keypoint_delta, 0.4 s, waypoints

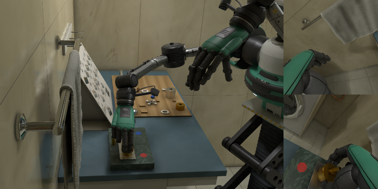R -18 598 943, 0 100 0, 0 0 -100, 38, tips 15 19 125, 23 73 125, 6 72 125, -10 40 67, -21 39 60. L 182 268 734, 0 100 0, 89 0 45, 96, tips 15 12 123, 21 -106 124, 4 -106 125, -13 -107 122, -28 -104 102. Base. Camera 669, 2 39 92, 100 -5 0

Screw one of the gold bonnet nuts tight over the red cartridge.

R500501500509499483492499518t501512498i500495499m499495498r500500497l500500497 L500500500 B500500500
